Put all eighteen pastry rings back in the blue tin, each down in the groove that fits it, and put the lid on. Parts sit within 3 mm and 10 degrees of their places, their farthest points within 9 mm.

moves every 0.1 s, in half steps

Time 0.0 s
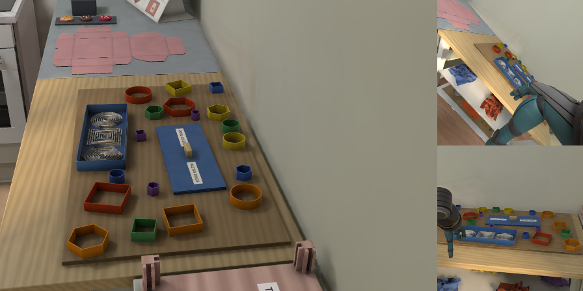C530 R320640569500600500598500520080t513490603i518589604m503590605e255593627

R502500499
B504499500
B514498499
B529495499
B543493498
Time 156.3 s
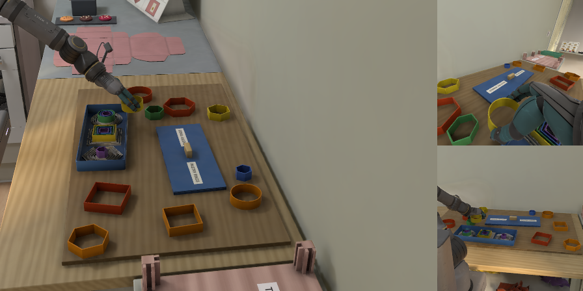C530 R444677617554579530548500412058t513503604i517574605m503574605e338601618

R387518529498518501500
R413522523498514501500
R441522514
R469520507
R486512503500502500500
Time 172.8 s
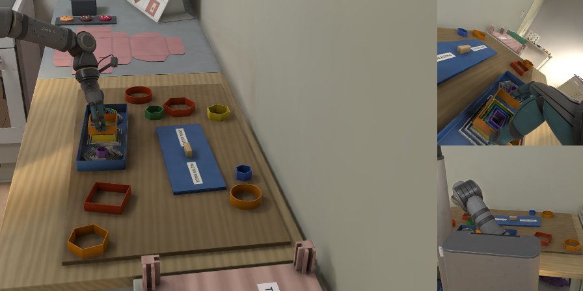C530 R430682595520598503513500401071t512498604i518581606m504581605e356609574

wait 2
R502500499
R502506499498500501500
R502510499
R502514499497500499500
R502512499
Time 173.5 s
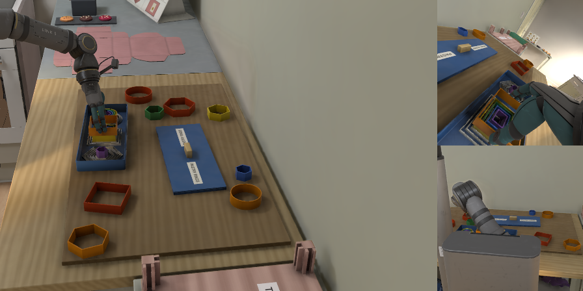C530 R430684596520598502513499401071t512498604i518581606m504581605e357610575

R500514500
R500514500t501512501
R500514500
R501514497
R501514497
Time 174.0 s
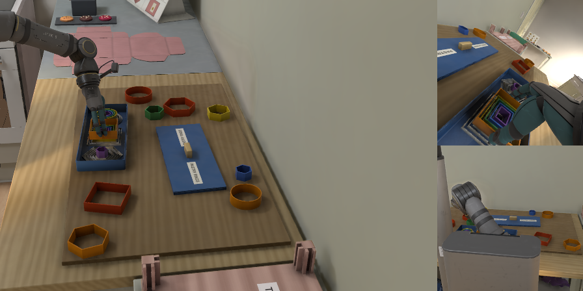C530 R430687596521598502513499401071t513498604i518581606m504581605e357611576

R501514497
R501514497
R501514497
R501514497
R501510497
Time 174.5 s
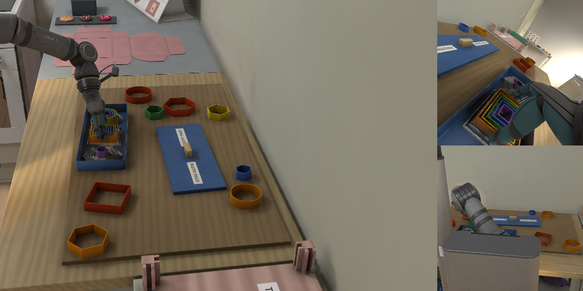C530 R430690596521598502513499401071t513498604i518581606m504581605e357613577

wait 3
Rt500506501i500497501m500497500
Rt499500500i499500500m500499500
R501498497t500499500i500501500m500501500
R501496497t500499500i500502500m500502500
Rt500498500i500502500m500503500
R500494500t500498500i500502500m500503500
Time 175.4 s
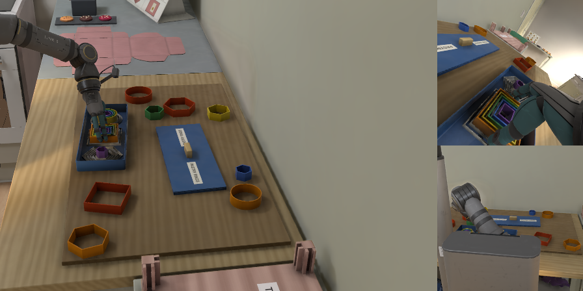C530 R430690596521598502513499401076t513495604i518584606m504583605e357613577

R500488500t500492498i500507497m500508499
R501478497t500488495i500512494m500512496
R502462489500502500500i500509495
R505450477i500507496
R511444447500506500500t500498499i500505497
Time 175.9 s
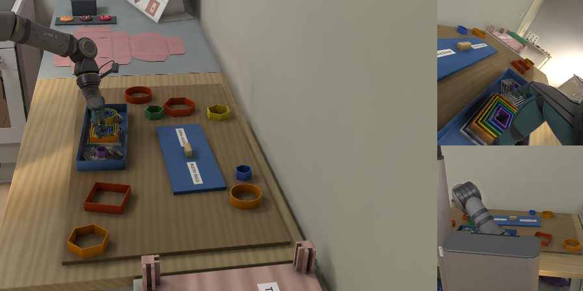C530 R430685595521598502512499401080t512483600i517592603m504596602e357611575

R517448416501508502500i500504497
R522456388501510502500
R525468372500512500500
R525478368500512500500
R526484365500512500500
